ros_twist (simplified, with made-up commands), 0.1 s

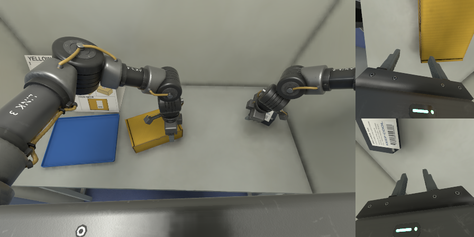R 541 -341 168, 34 -1 -94, -88 35 -32, 41. L 472 13 149, 0 0 -100, 100 3 0, 74. Base. Camera 117 -4 825, 52 -2 -85, -3 -100 0

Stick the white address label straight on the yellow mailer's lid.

right_twist: {linear: {x: 0.009, y: -0.216, z: -0.001}, angular: {x: -0.78, y: -0.84, z: -0.94}}
right_gripper: {position: 0.036}
left_twist: {linear: {x: 0.000, y: 0.000, z: 0.000}, angular: {x: 0.00, y: 0.00, z: 0.00}}
left_gripper: {position: 0.074}
cmd_vel: {linear: {x: 0.000, y: 0.000}, angular: {z: 0.00}}
